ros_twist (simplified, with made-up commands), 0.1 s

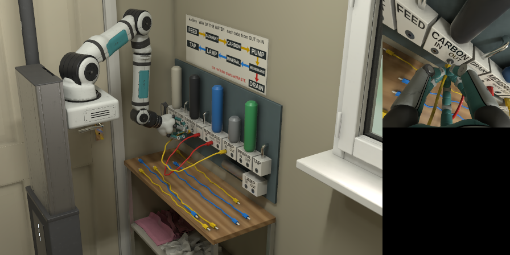R 580 126 1005, 88 -2 -48, -17 -95 -27, 7, tips 0 -10 145, 9 -3 143, 6 9 146, -7 11 145, -12 -5 145. Base. Camera -578 -1834 1956, 48 79 -38, 85 -52 -1

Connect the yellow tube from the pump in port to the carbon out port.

twist: {linear: {x: 0.000, y: 0.000, z: 0.000}, angular: {x: 0.00, y: 0.00, z: 0.00}}
gripper: {position: 0.017}
thumb: {thumb_x: 0.000, thumb_y: 0.000, thumb_z: 0.000}
index: {index_x: -0.010, index_y: 0.000, index_z: -0.010}
middle: {middle_x: -0.005, middle_y: -0.009, middle_z: -0.014}
ring: {ring_x: 0.004, ring_y: -0.009, ring_z: -0.009}
little: {little_x: 0.008, little_y: 0.005, little_z: -0.014}
cmd_vel: {linear: {x: 0.000, y: 0.000}, angular: {z: 0.00}}
